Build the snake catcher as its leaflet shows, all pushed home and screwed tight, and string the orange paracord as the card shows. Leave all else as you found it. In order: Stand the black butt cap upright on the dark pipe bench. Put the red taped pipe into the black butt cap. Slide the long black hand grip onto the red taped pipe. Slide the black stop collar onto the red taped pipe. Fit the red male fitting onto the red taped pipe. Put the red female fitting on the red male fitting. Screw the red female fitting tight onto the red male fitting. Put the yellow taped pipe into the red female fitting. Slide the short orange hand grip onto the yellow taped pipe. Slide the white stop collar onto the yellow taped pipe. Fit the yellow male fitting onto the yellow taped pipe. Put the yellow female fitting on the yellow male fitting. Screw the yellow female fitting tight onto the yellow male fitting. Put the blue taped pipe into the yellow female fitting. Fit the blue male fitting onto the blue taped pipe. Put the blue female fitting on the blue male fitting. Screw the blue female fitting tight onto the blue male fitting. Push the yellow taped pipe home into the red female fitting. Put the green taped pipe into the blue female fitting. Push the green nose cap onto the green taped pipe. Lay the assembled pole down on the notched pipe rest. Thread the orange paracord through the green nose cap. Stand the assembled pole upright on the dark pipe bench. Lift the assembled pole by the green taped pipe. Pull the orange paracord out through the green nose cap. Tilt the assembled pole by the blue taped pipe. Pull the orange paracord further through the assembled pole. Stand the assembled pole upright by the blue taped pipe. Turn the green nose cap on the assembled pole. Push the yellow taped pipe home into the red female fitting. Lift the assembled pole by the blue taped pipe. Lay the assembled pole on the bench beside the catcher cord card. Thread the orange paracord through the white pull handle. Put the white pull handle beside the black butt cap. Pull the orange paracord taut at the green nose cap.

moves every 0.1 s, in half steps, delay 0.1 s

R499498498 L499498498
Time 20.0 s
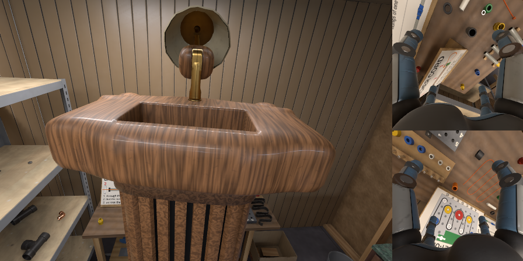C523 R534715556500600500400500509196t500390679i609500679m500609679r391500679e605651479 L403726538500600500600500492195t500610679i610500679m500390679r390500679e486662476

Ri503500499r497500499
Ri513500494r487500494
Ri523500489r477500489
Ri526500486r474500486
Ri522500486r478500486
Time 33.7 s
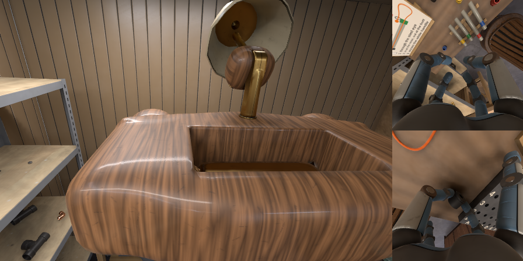C523 R543775505518598507598483491031t500475679i629500671m500525679r371500671e591685418 L415701481500600500600500508045t500533679i533500679m500468679r467500678e513644450

R501446497500498500500i495500503r505500503
R498420496497494499500
R495418494496482495500e509494516
R491436491495464489500
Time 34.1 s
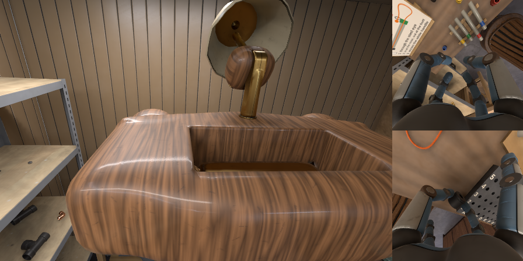C523 R542762505518598507598482495031t500475679i625500673m500525679r375500673e592686416 L415701481500600500600500508045t500533679i533500679m500468679r467500678e513644450

R490460487493452485500i498500501r502500501
R487476486491450484500
R489484485491450484500
R489486485493450485500i498500501r502500501
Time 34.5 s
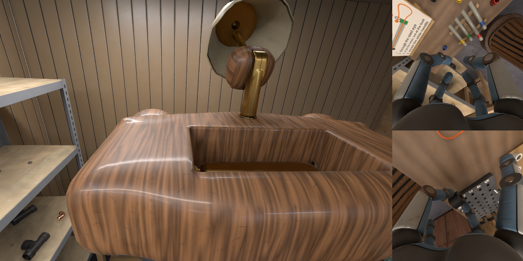C523 R540754503525596510591473530031t500475679i623500674m500525679r377500674e593685418 L415701481500600500600500508045t500533679i533500679m500468679r467500678e513644450

R489486485493450485500
R489486485493450485500e507494516
R489486485492450486500
R489486485492450486500i498500501r502500501
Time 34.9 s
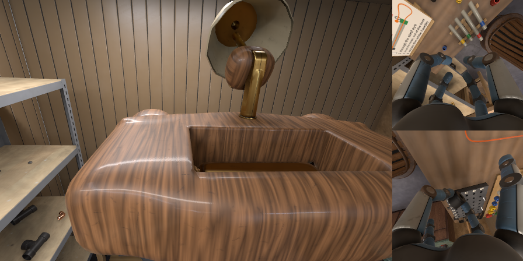C523 R537751500530594516569467564031t500475679i622500675m500525679r378500675e594685418 L414701481500600500600500508045t500533679i533500679m500468679r467500678e513644450

R489486485492450488500
R491486484492450488500
R491486484493452485500e513494510
R490486483493452485500e515494513
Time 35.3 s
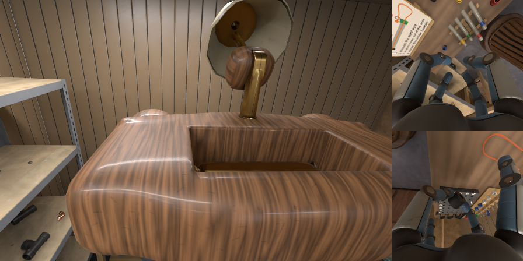C523 R535748497532592523535466587031t500475679i620500676m500525679r380500676e596685418 L415701481500600500600500508045t500533679i533500679m500468679r467500678e513644450

R489486485493450485500e516494511
R491486484492450486500e516494511
R492486486492452486500e517494514
R491488484494452487500e520492515
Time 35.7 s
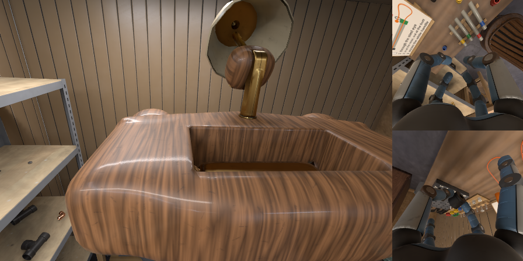C523 R532745494531590531495469595031t500475679i620500676m500525679r380500676e599684419 L414701481500600500600500508045t500533679i533500679m500468679r467500678e513644450

R488488483497452484500
R487488482500452480500
R484490479505454478500
R483490477512456477500
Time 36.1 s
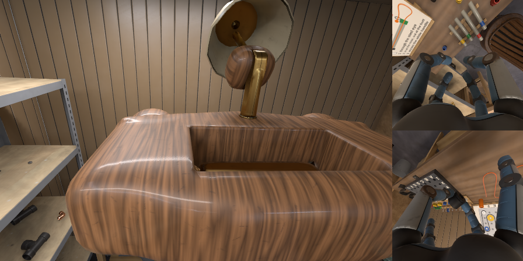C523 R529742491530585544452474584031t500475679i620500676m500525679r380500676e605682423 L415701481500600500600500508045t500533679i533500679m500468679r467500678e513644449

R482492475515458476500e510484533
R482494475516460473500
R482494475518460472500
R482494475519460474500
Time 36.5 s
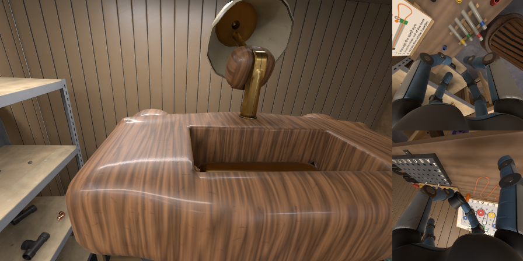C523 R525741487529574561426477564031t500475679i620500676m500525679r380500676e607679428 L415701481500600500600500508045t500533679i533500679m500468679r467500678e513644450

R482494475517460475500
R484494474517460475500
R484500474519458474500
R485508476519458474500
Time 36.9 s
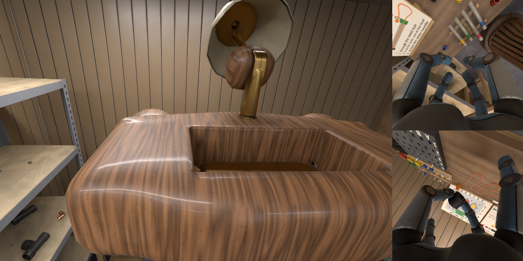C523 R521739482520559579407487534031t500475679i620500676m500525679r380500676e607675436 L415701481500600500600500508045t500533679i533500679m500468679r467500678e513644450

R487532480514466478500
R489570485511478484500e472500506
R494594492505488491500
R498602495501494497500
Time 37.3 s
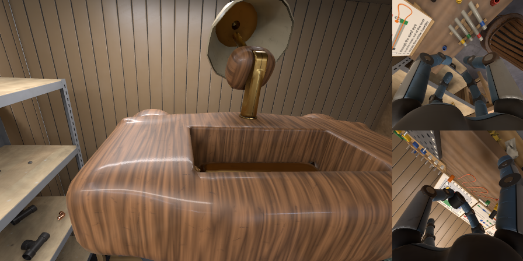C523 R517750480509547588401499511031t500475679i620500676m500525679r380500676e603672441 L415701481500600500600500508045t500533679i533500679m500468679r467500678e513644450

R501594497
R503578501
R501558508
R500538511
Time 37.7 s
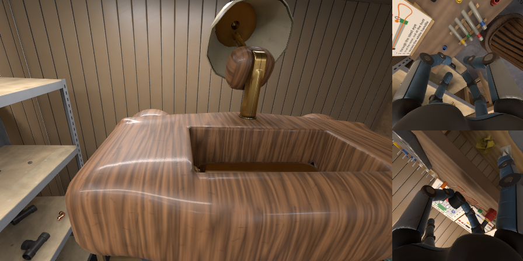C523 R517769480509546588400500510031t500475679i620500676m500525679r380500676e596677433 L414701481500600500600500508045t500533679i533500679m500468679r467500678e513644450

R499524513
R500520511
R501512508
hold
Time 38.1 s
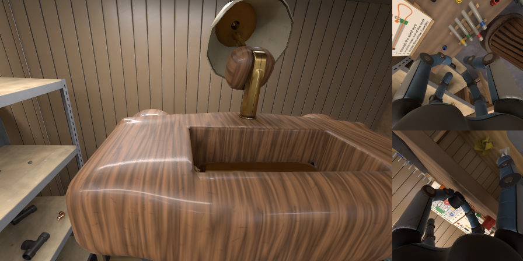C523 R517775484508547588400500509031t500475679i620500676m500525679r380500676e593679431 L414701481500600500600500508045t500533679i533500679m500468679r467500678e513644450

hold
hold
R502500499
R500504500
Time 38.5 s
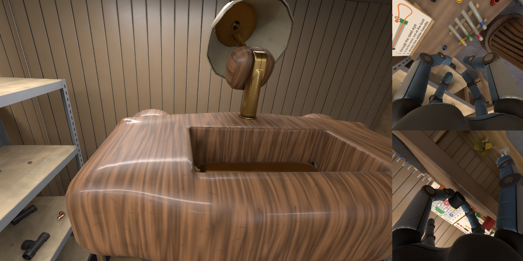C523 R517775484508547588400500509031t500475679i620500676m500525679r380500676e593679431 L415701481500600500600500508045t500533679i533500679m500468679r467500678e513644450

R499504498
R501504497
R501504497
R501504497
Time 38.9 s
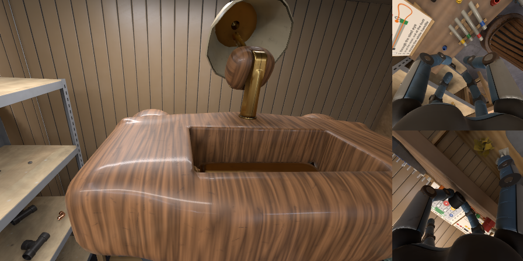C523 R517777484508547588400500509031t500475679i620500676m500525679r380500676e592679431 L414701481500600500600500508045t500533679i533500679m500468679r467500678e513644450

R502506499
R502506499
R502504499
hold
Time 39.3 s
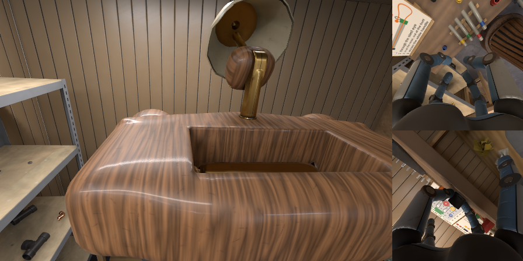C523 R517778484508547588400500509031t500475678i620500676m499525679r380500676e592679430 L414701481500600500600500508045t500533679i533500679m500468679r467500678e513644450

R502500499
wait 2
Rt500504498m501495498
Rt500501500m500499500
Rt500499500m500501500
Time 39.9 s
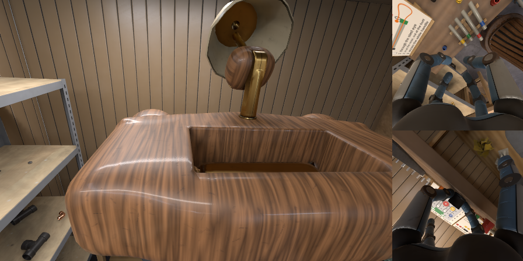C523 R517778484508547588400500509031t500475678i620500676m499526679r380500676e592679430 L414701481500600500600500508045t500533679i533500679m500468679r467500678e513644450

Rt500498500m500501500
Rt500497499m500502499
Rt500497500m500503500
Rt500492500i511500494m501508499r489500494
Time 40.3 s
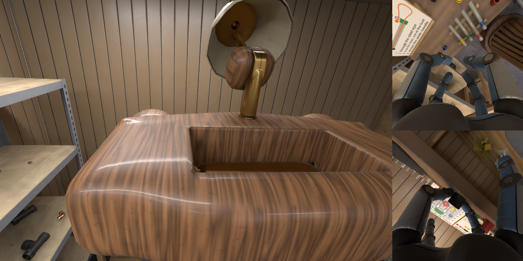C523 R517778484508547588400500509035t500473678i620500676m499528679r380500676e592679430 L414701481500600500600500508045t500533679i533500679m500468679r467500678e513644450

Rt500491501i515500491m501509500r485500491
Rt500492500i519500487r481500487
Rt500496500i513500490r487500490
Ri509500493r491500493
